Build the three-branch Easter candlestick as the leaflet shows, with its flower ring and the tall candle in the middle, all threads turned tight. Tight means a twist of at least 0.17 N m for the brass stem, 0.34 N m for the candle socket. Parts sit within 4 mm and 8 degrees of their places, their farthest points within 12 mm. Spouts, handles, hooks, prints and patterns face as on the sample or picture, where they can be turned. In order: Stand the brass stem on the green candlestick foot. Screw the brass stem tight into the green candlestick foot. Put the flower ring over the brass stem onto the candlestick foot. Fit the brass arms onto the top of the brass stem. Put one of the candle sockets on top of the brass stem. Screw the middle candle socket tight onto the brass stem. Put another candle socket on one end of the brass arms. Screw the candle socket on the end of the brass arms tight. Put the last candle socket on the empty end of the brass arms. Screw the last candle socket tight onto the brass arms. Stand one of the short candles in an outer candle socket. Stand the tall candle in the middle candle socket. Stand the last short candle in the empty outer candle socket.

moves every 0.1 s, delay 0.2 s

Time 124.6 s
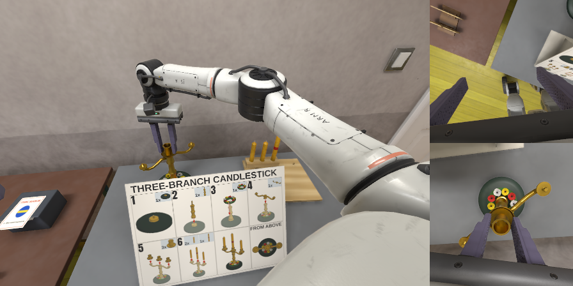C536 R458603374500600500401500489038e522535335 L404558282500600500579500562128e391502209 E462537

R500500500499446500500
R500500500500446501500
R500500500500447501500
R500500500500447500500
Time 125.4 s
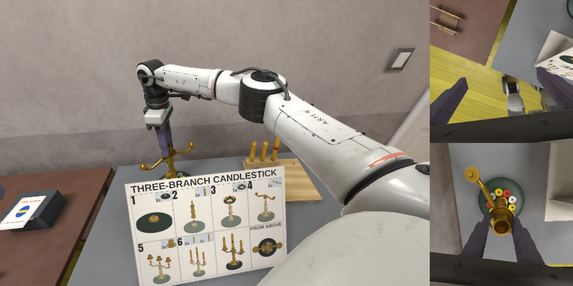C536 R458603374500600500517500401038e522536335 L404558282500600500579500562128e391502209 E462537

R500500500500447500500
R500500500500446500500
R500500500500446500500
R500500500500447499500
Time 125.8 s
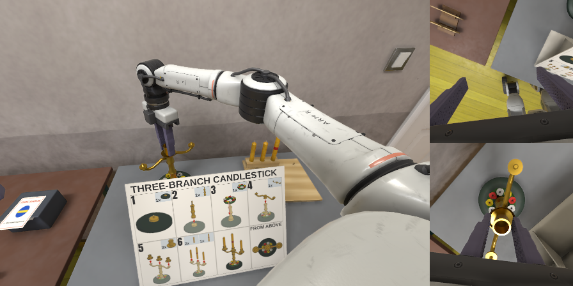C536 R458602374500600500583500445038e522537335 L404558282500600500579500562128e391502209 E462537

R500500500500447499500
R500500500499447500500e499497499
R500500500499447500500
R500500500500450500462
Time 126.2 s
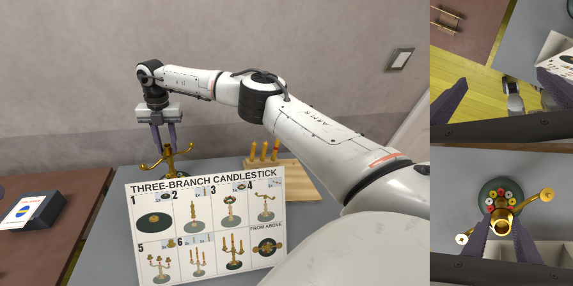C536 R458603374500600500597500523038e522536335 L404558282500600500579500562128e391502209 E462537

R500500500500466500500
R500500500500485500500
R500500500500497500500
R500500500500506500500
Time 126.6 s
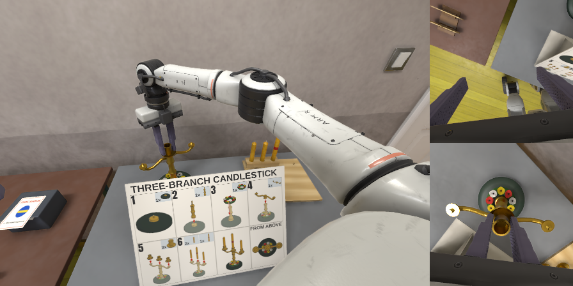C536 R458602374500600500573500568029e522536335 L404558282500600500579500562128e391502209 E462537

R500500500500525500500
R500500500500544500500
R500500500500552500500
R500500500500553500500
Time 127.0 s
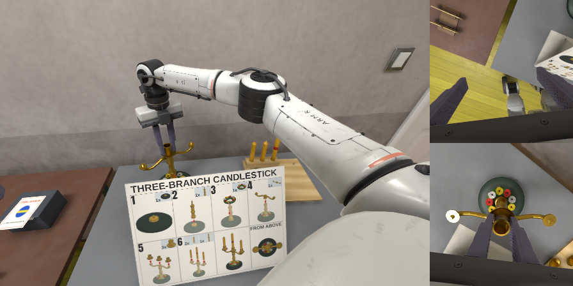C536 R458602374500600500593500538029e522536335 L404558282500600500579500562128e391502209 E462537

R500500500501553500500
R500500500501553500500
R500500500500554500500
R500500500500554500500
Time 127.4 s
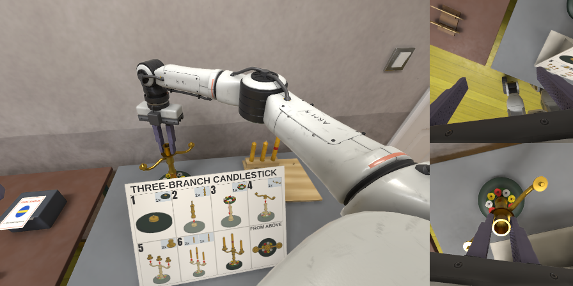C536 R458603374500600500591500459029e522536335 L404558282500600500579500562128e391502209 E462537

R499500500500553500500
R499500500500553500500
R499500500500554500500
R499500500500554500500
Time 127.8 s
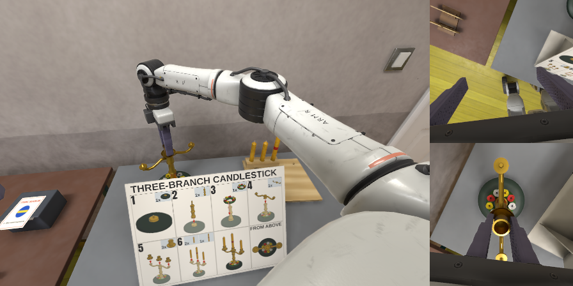C536 R458603374500600500532500405029e522536335 L404558282500600500579500562128e391502209 E462537

R500500500500553500500
R499500501500553500500
R499500501500554500500
R499500501500554500500e499496499
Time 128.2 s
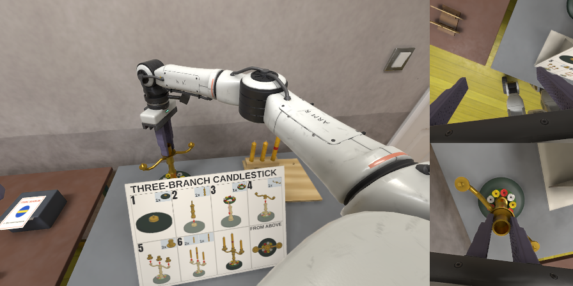C536 R458603374500600500453500412029e522536335 L404558282500600500579500562128e391502209 E462537

R499500501500553500500
R500500501500553500500
R500500501500554500500
R500501501500554500500
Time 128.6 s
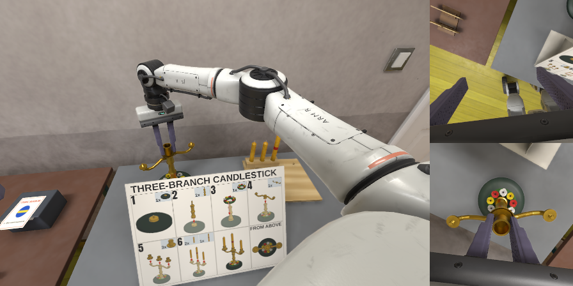C536 R458603373500600500403500474029e522535335 L404558282500600500579500562128e391502209 E462537

R500501501500553500500
R500501501500553499500
R500501501500554499500
R500501501500554499500
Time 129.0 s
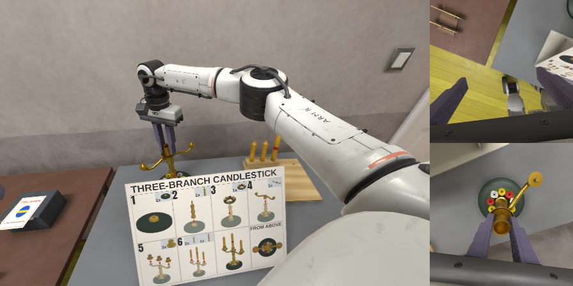C536 R458603374500600500415500553029e522535335 L404558282500600500579500562128e391502209 E462537

R500501501500553499500
R500501501500553499500
R500501501500554499500
R500501500500550500500
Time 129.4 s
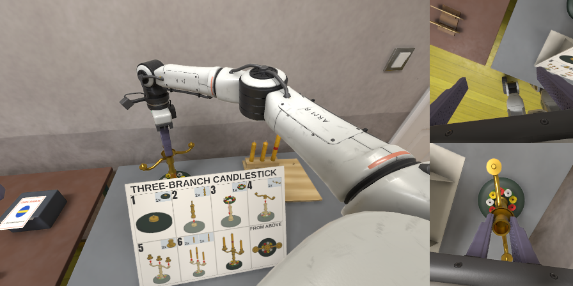C536 R457603374500600500480500598029e522534335 L404558282500600500579500562128e391502209 E462537

R500501500500531500500
hold
hold
hold
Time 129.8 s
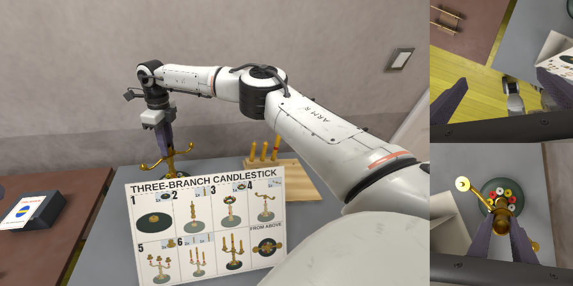C536 R457603374500600500528500596029e522534335 L404558282500600500579500562128e391502209 E462537

R500500500500500500510
R500500500500500500509
hold
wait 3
R500500500500489500500
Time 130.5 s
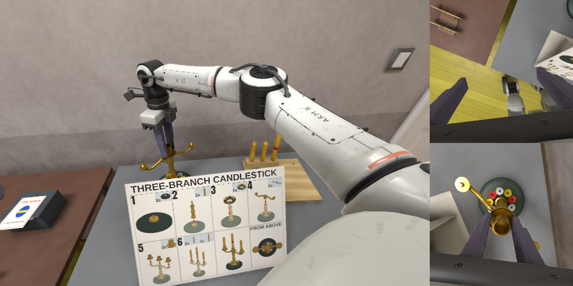C536 R458603374500600500528500596038e522534335 L404558282500600500579500562128e391502209 E462537

R500500500500470500500
R500501500500456500500
R501500501500452500500
R501500501500452500500
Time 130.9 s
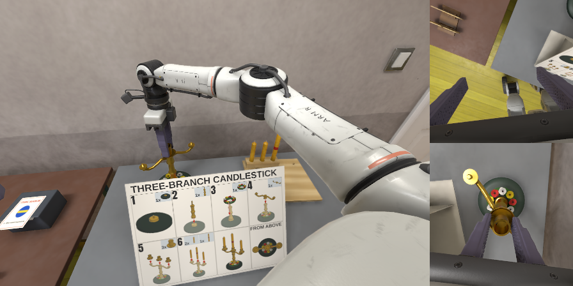C536 R457603373500600500489500599038e522534335 L404558282500600500579500562128e391502209 E462537

R500500500500453500500
R499500500500453500500
R499500500500452500500
R500501500500452500500
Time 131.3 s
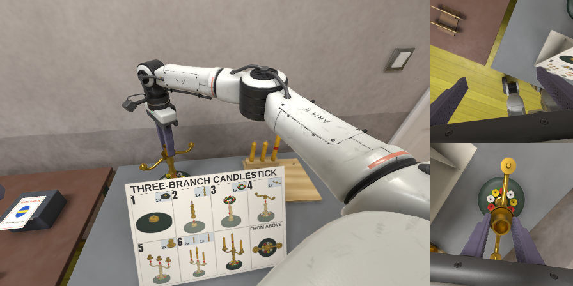C536 R458603374500600500425500567038e522535335 L404558282500600500579500562128e391502209 E462537

R500500500500452500500
R500500500500452500500
R500500500500452500500
R500500500500452500500
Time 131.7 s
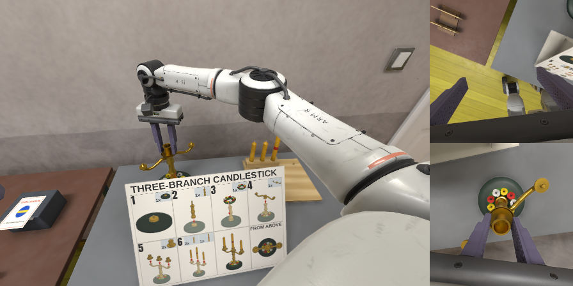C536 R458603374500600500400500499038e522535335 L404558282500600500579500562128e391502209 E462537

R500500500500452500500
R500500500500462500462
R500500500500478500500
hold
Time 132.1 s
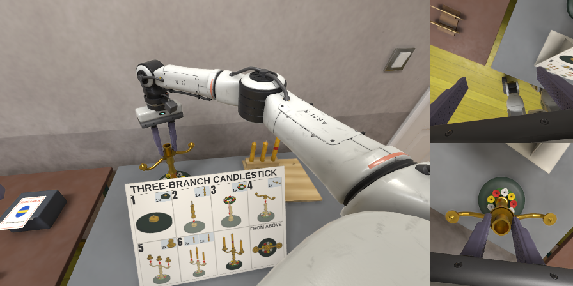C536 R458603374500600500422500437038e522536335 L404558282500600500579500562128e391502209 E462537

R500500500500501500500
R500500500500503500500
Re499497500
hold
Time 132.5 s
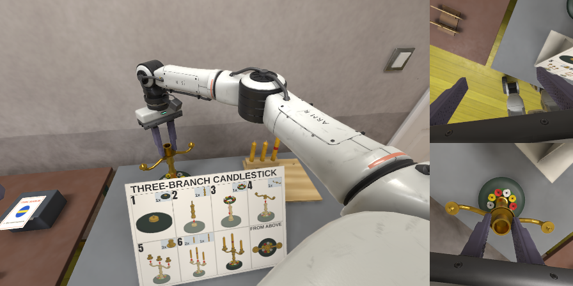C536 R458603374500600500426500433038e522536335 L404558282500600500579500562128e391502209 E462537

hold
hold
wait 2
R500499500500504500500
R500500500500509500500
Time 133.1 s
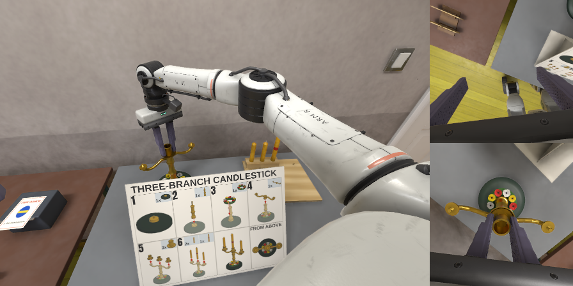C536 R458603374500600500426500433029e522536335 L404558282500600500579500562128e391502209 E462537

R500501500500513500500
R500502500500516500500
R500504500500518500500
R500505500500519500500
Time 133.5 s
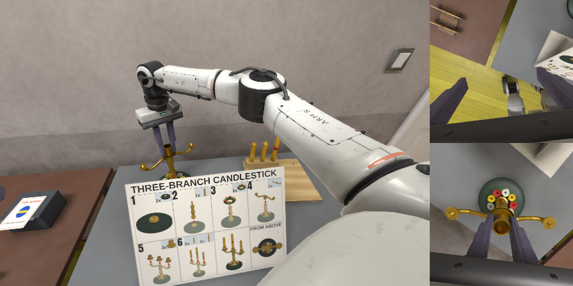C536 R458604374500600500416500445029e522536335 L404558282500600500579500562128e391502209 E462537

R500506500500519500500
R500506500500518500500
R500506500500518500500
R500506500500519500500
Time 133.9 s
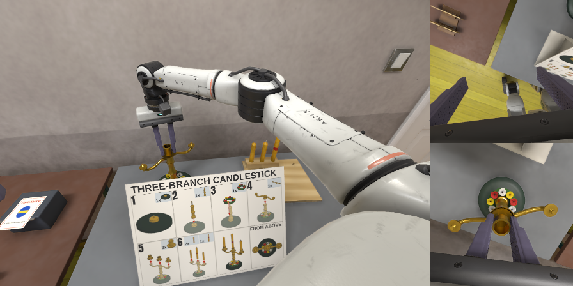C536 R458604374500600500404500471029e521536335 L404558282500600500579500562128e391502209 E462537

R500506500500519500500
R500506500500518500500
R500506500500518500500
R500506500500518500500
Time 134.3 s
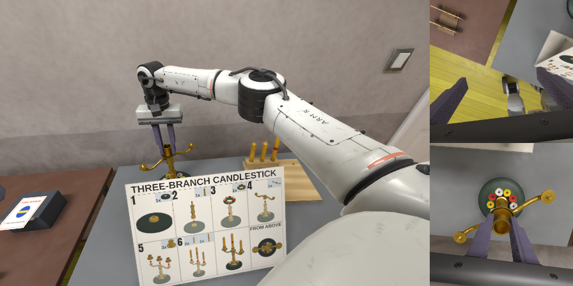C536 R458604374500600500400500500029e521536335 L404558282500600500579500562128e391502209 E462537

R500506500500518500500
R500506500500519500500
R500506500500519500500
R500506500500519500500
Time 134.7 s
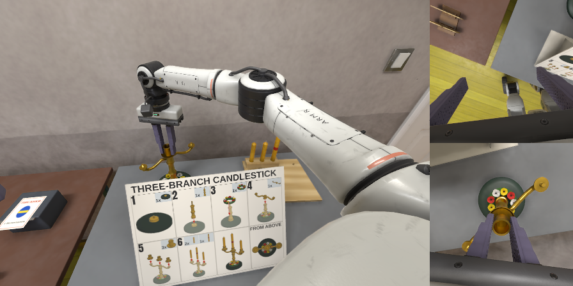C536 R458604374500600500404500527029e522536335 L404558282500600500579500562128e391502209 E462537

R499506500500519500500
R499506500500519500500
R499506500500520500500
R500506500500520500500
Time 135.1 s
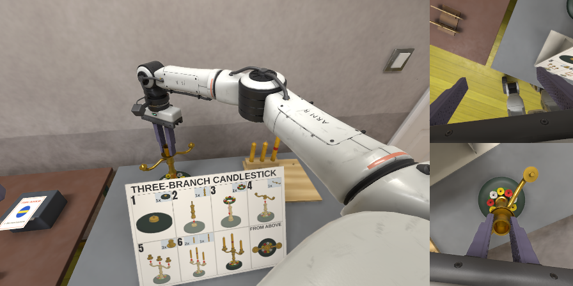C536 R458604374500600500414500552029e522535335 L404558282500600500579500562128e391502209 E462537

R500501501500493500500
hold
hold
hold
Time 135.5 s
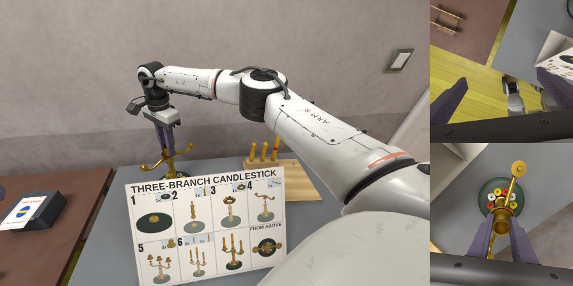C536 R458604374500600500417500556028e522535335 L404558282500600500579500562128e391502209 E462537

hold
R500502501500506499500
R500503501500512499500
R500505501499515499500
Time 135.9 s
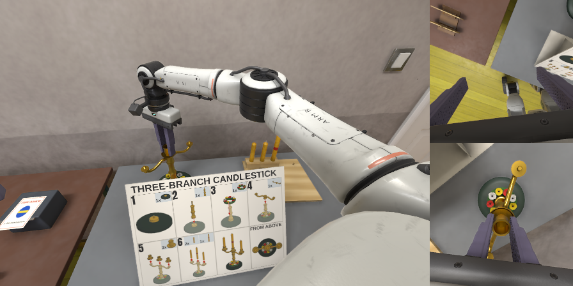C536 R458604374500600500419500558028e522535335 L404558282500600500579500562128e391502209 E462537

R500506501499515499500
R500506501500510499500
hold
R499506500500503500500
